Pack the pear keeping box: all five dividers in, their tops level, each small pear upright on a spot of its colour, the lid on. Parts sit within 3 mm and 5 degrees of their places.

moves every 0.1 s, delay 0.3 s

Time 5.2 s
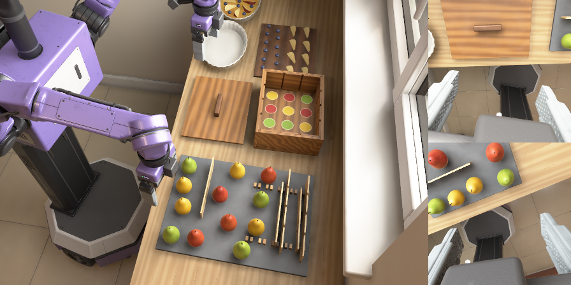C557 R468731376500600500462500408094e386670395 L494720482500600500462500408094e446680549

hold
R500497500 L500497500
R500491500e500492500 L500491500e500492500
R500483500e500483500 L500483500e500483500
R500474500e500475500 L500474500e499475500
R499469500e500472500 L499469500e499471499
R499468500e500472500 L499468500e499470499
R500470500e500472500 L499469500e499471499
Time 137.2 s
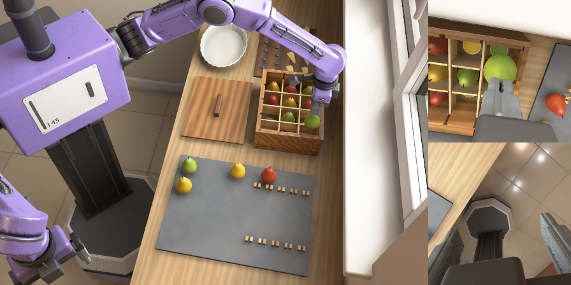C557 R426707315500600500420500440094e366646373 L576761454500600500481500402003e503667464

L500539500
L500538500
L500535500
L500527500
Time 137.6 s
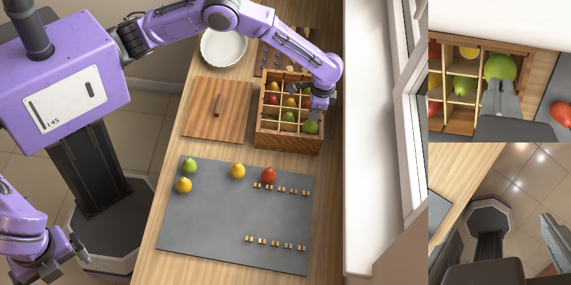C557 R426707315500600500420500440094e366646373 L576772454500600500481500402003e507672463

L499520500
L499511500
hold
hold
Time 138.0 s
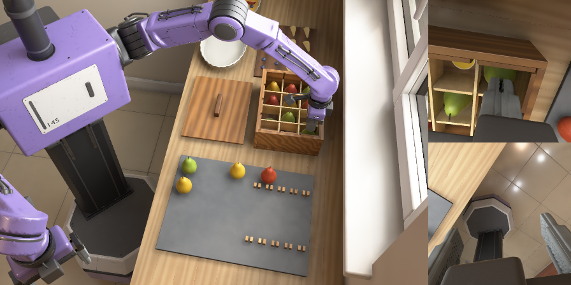C557 R426707315500600500420500440094e366646373 L577782454500600500481500402003e509677462

hold
L500501500
hold
L500501500500500500520
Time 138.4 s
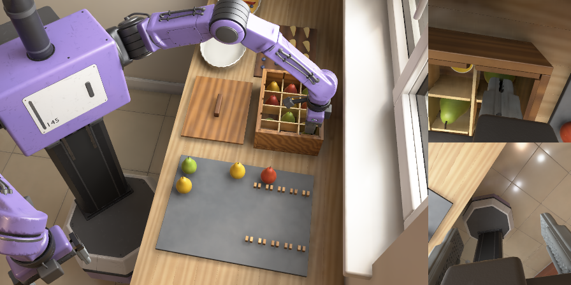C557 R426707315500600500420500440094e366646373 L576785454500600500481500402003e510679462

hold
hold
hold
L500493500
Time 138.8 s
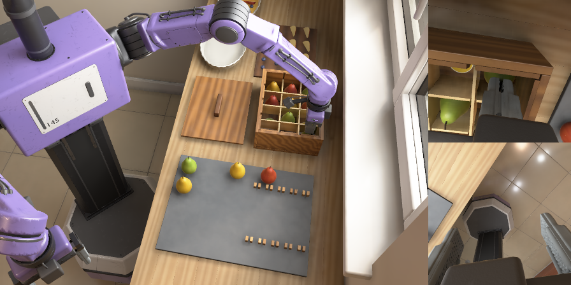C557 R426707315500600500420500440094e366646373 L576785454500600500481500402023e510679462

L500481500
L494469497500501500500
L483462492
L467466483500505500500
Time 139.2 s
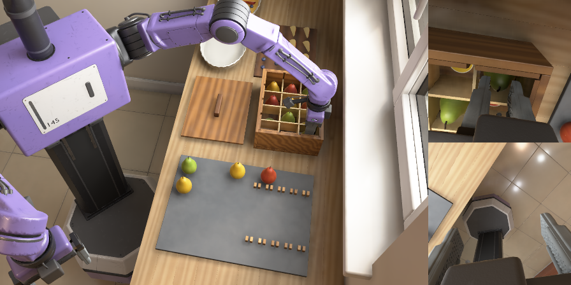C557 R426707315500600500420500440094e366646373 L576783454500600500481500402023e509678462

L449477474501511500500
L436489467501516501500
L429497463501518501500
L427500462500519501500e463471482
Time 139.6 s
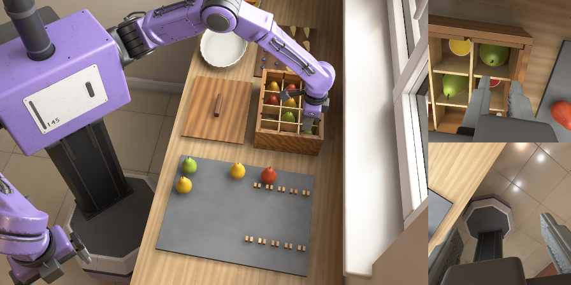C557 R426707315500600500420500440094e366646373 L570773451501600499478500402023e505669462

L426502462500519501500
L427505463500518501500
L427509463500517501500
L435515467500514500500
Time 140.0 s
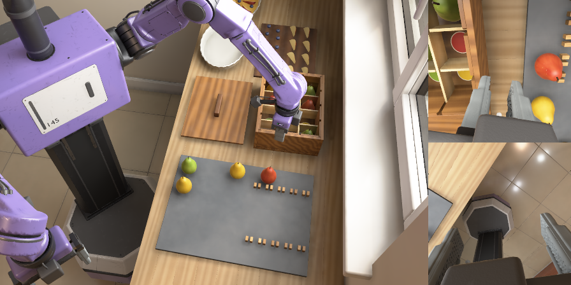C557 R426707315500600500420500440094e366646373 L544772437501600500456500410023e490655455

L447523473500511500500
L464529482500508501500
L481530490
L493524496
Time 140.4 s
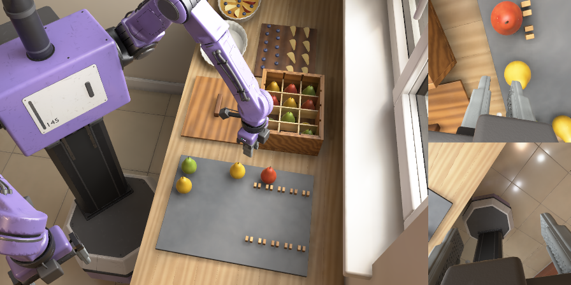C557 R426707315500600500420500440094e366646373 L523776425501600500442501419023e480652448

L498514499
hold
hold
hold
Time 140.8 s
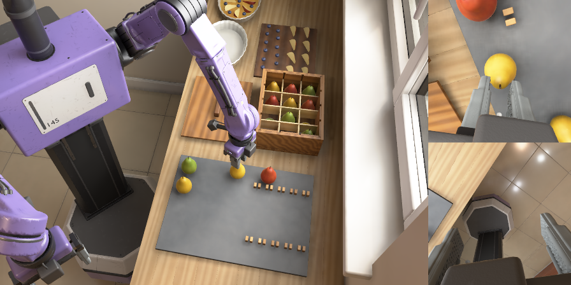C557 R426707315500600500420500440094e366646373 L518784423500600500438500421023e483656444

hold
L500500500500500500486
hold
hold
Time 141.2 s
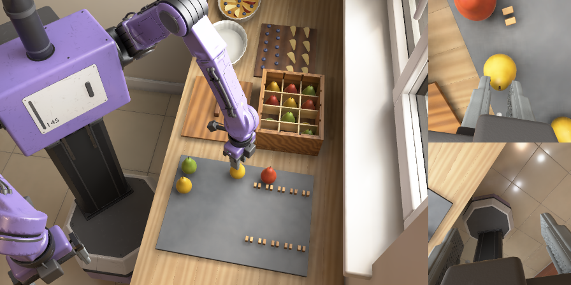C557 R426707315500600500420500440094e366646373 L518784423500600500438500421023e483656444

L500500500
hold
hold
hold
L500500500500500500497
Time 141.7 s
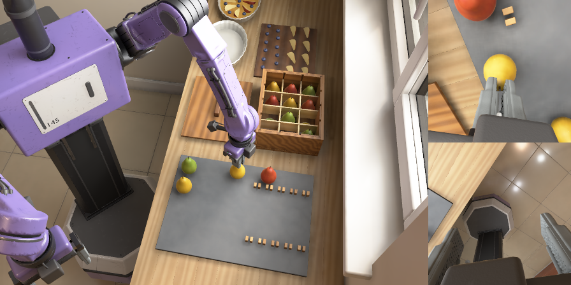C557 R426707315500600500420500440094e366646373 L518784423500600500438500421009e483656444

hold
hold
hold
L500496501
L500490501
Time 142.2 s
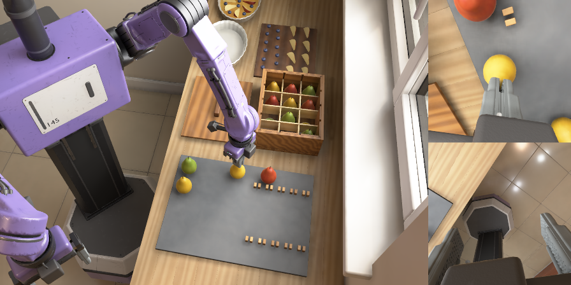C557 R426707315500600500420500440094e366646373 L518785423500600500438500421003e483656444

L500478500
L500465500
L500451500
L500440500
L506439505500498500500
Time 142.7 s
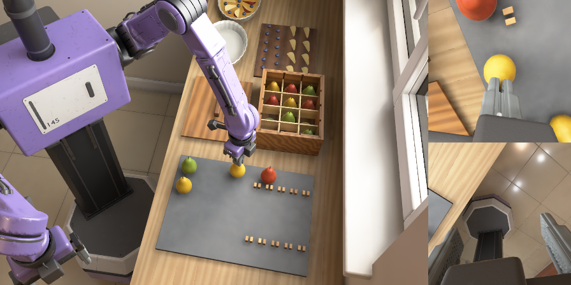C557 R426707315500600500420500440094e366646373 L518782423500600500438500421003e481654445

L517447514500496500500
L533462526500491500500
L549479537500486500500
L560491545500483500500
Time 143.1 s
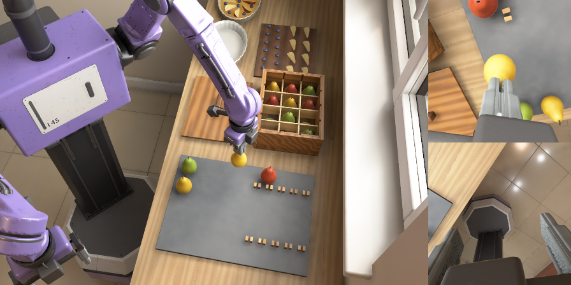C557 R426707315500600500420500440094e366646373 L519762423500600500439500421003e470644454

L566499550500482500500
L567501551500481500500
L566502552501481500500
L566502551501480499500
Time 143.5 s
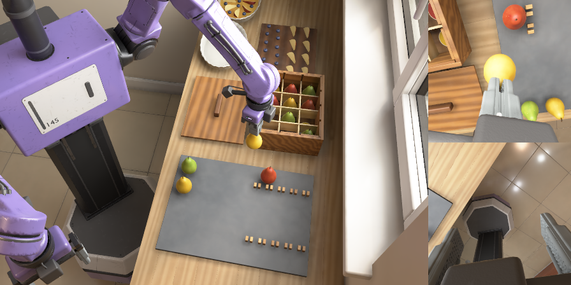C557 R426707315500600500420500440094e366646373 L534754435500600500452500412003e477645461

L565504550501478499500
L562507548500479499500
L557511544500484499500
L548512537500489499500
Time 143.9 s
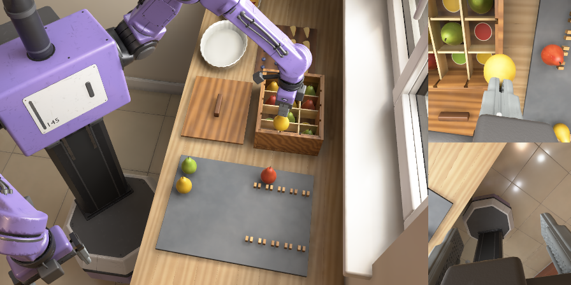C557 R426707315500600500420500440094e366646373 L556755452499600500473500404003e491653465

L536512528500493499500
L523509517
L512505508500498499500
hold
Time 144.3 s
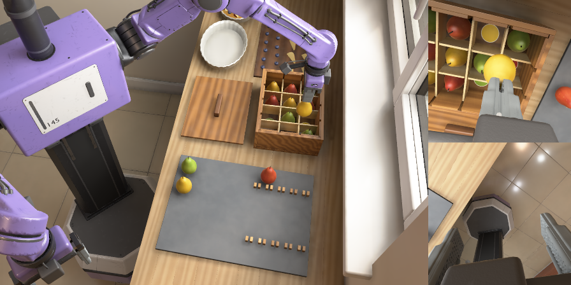C557 R426707315500600500420500440094e366646373 L573758465499600500489500401003e500661469

hold
hold
hold
L500508500
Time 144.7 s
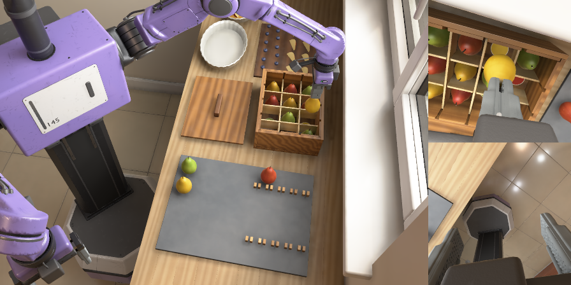C557 R426707315500600500420500440094e366646373 L579760470500600500493500400003e504666471

L500516500
L499525500
L500531500
L500536500
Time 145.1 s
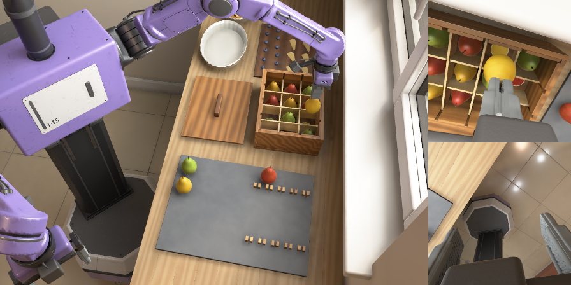C557 R426707315500600500420500440094e366646373 L579762470500600500493500400003e505667471

L500539500
L499538500
L499535500
L499528500
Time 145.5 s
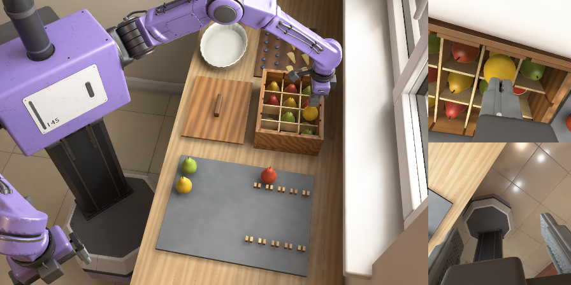C557 R426707315500600500420500440094e366646373 L579773470500600500493500400003e508672471

L500520500
L500511500
hold
hold
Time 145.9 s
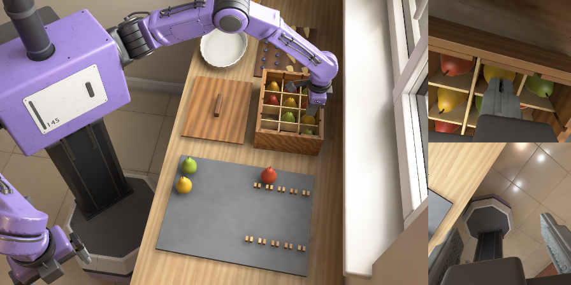C557 R426707315500600500420500440094e366646373 L579783470500600500493500400003e511677470

L499502501
hold
hold
L499502501501500501520
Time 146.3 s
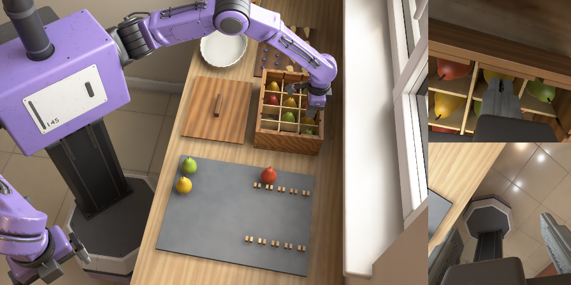C557 R426707315500600500420500440094e366646373 L579785470501600500493500400003e512679470

hold
L500501500
hold
L500491500
L500477500
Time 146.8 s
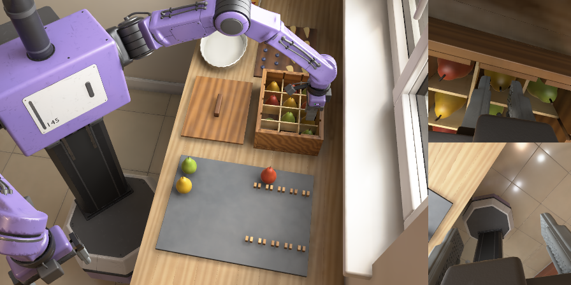C557 R426707315500600500420500440094e366646373 L579785470500600500493500400023e512680470

L494466492500502499500
L484462478500505500500
L471468460500510500500e475465479
L459480444500515500500
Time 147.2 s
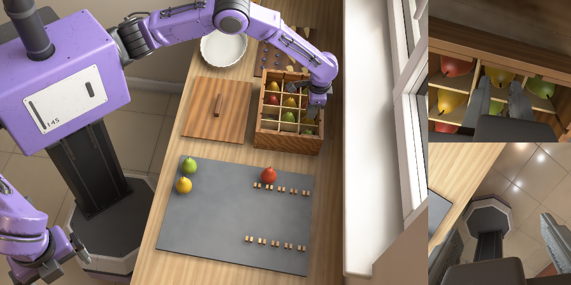C557 R426707315500600500420500440094e366646373 L579781470500600500493500400023e511678470

L451491433500519500500
L447499428500521501500
L446503427500521501500
L446507427500521501500
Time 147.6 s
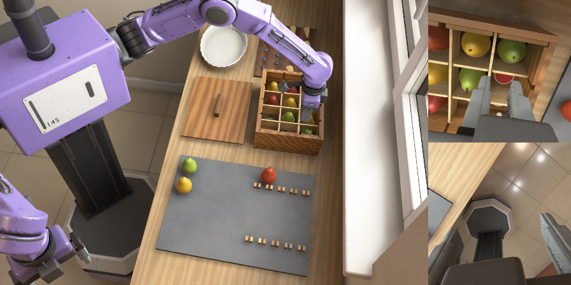C557 R426707315500600500420500440094e366646373 L567772453501600500478500402023e501665462

L450513433500519501500
L458522443500516501500
L470529459499511500500
L483532477
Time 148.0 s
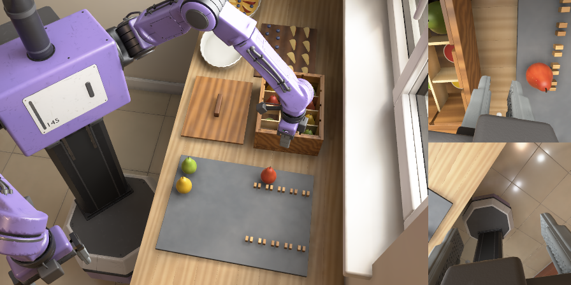C557 R426707315500600500420500440094e366646373 L552773432501600501458501409023e495661454

L493526491
L498516498
hold
hold
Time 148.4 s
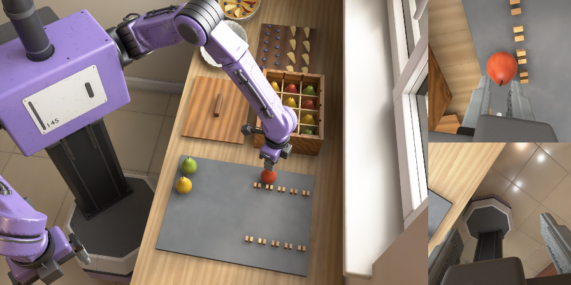C557 R426707314500600500420500440094e366646373 L542782419501600500447501415023e492664445

hold
hold
L500500500500500500483
hold
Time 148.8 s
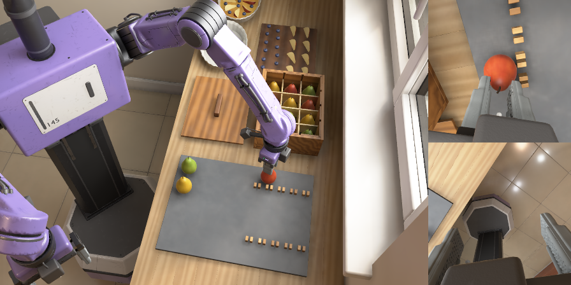C557 R426707315500600500420500440094e366646373 L542785418501600500447500415023e493666444

hold
hold
L500498500
L500492500
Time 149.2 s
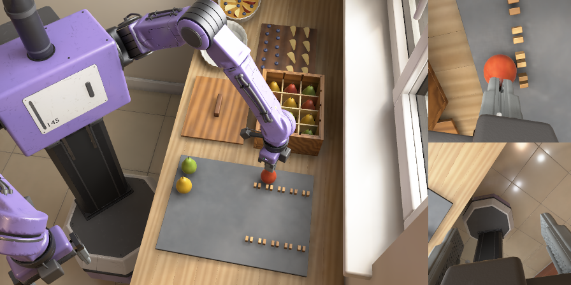C557 R426707315500600500420500440094e366646373 L542785418500600500447500415004e493666444

L500483500
L500468500
L500454500
L500440500
L502434504501499501500
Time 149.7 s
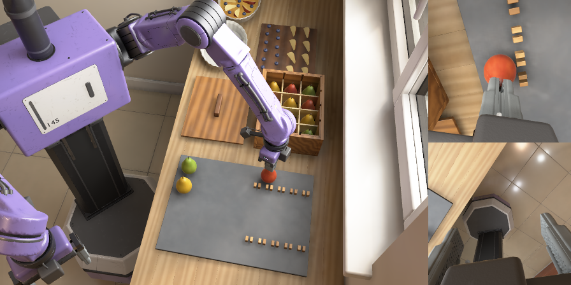C557 R426707315500600500420500440094e366646373 L542782418501600500447500415004e491663445

L509443521501495501500
L519459540501489501500
L529480560500482500500
L535495571500478500500
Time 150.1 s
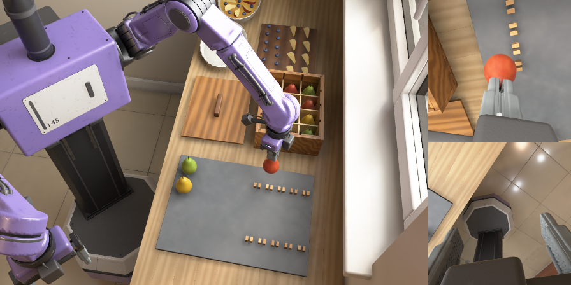C557 R426707315500600500420500440094e366646373 L542762419500600500447500415003e484653451

L535506572500479500500
L532511566500482500500
L525513552501487500500
L518512537501491500500
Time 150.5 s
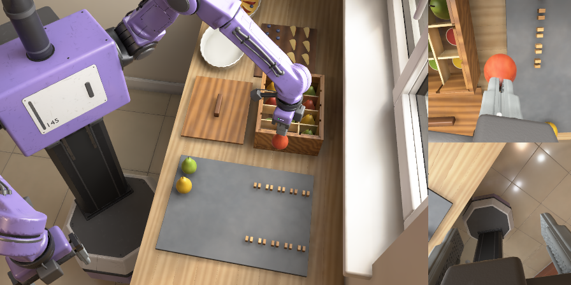C557 R426707315500600500420500440094e366646373 L552755438500600500465500406003e488652460

L510508521
hold
L501501503500499499500
hold
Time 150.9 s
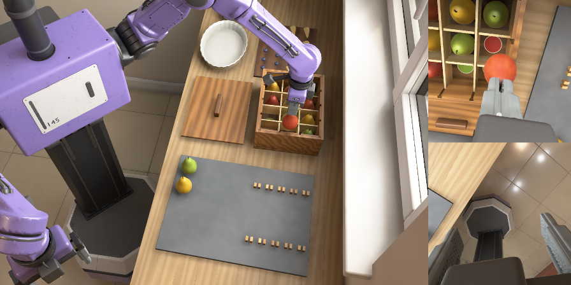C557 R426707315500600500420500440094e366646373 L560759455499600500479500402003e493655465

hold
hold
L500507500
L500516500
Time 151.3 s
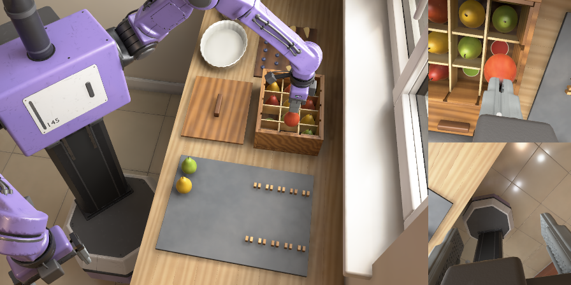C557 R426707315500600500420500440094e366646373 L560760456500600500481500402003e494655466

L499525501
L499531500
L499536500
L500539500
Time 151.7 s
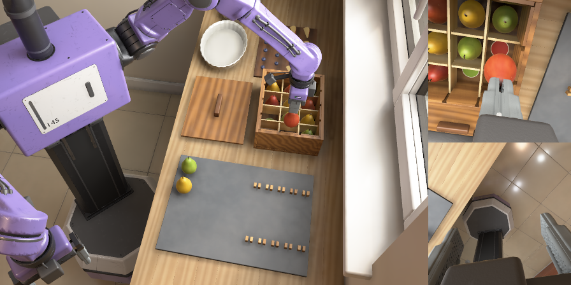C557 R426707315500600500420500440094e366646373 L560763456500600500481500402003e495657465

L500538501
L500535501
L500528501
L499520500
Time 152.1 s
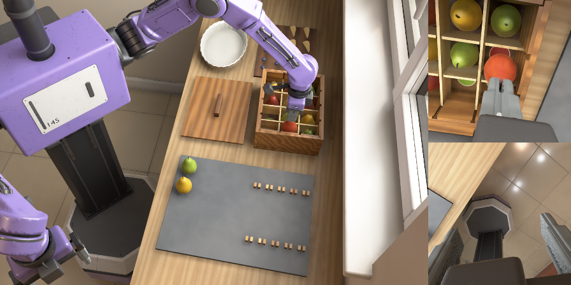C557 R426707315500600500420500440094e366646373 L560775456500600500481500402003e501663464

L499511500
hold
hold
hold
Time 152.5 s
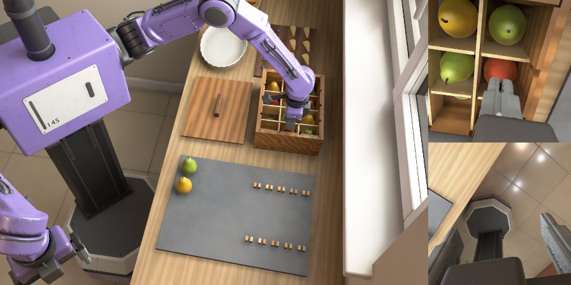C557 R426707315500600500420500440094e366646373 L560784457500600500481500402003e504668464

hold
L500501500500500500520
hold
hold
